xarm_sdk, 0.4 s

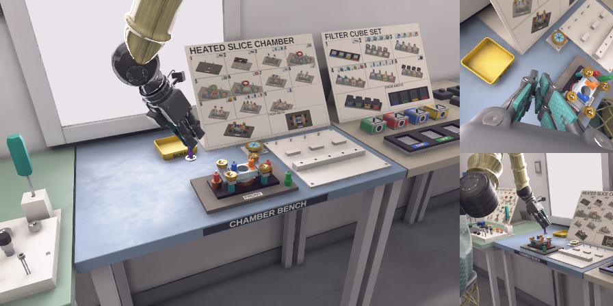R 732 -288 98, -11 -51 -85, -97 22 -1, 7. Base. Camera 298 285 440, 44 -76 -48, -87 -49 -2
arm.set_servo_cartesian([731.7, -287.8, 98.4, -179.4, -31.5, -103.3])
arm.set_gripper_position(52)
base.move(0.0, 0.0, 0.0)

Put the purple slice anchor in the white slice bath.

arm.set_servo_cartesian([641.7, -290.2, 139.7, -180.1, -31.7, -118.8])
arm.set_gripper_position(0)
base.move(0.0, 0.1, 0.0)
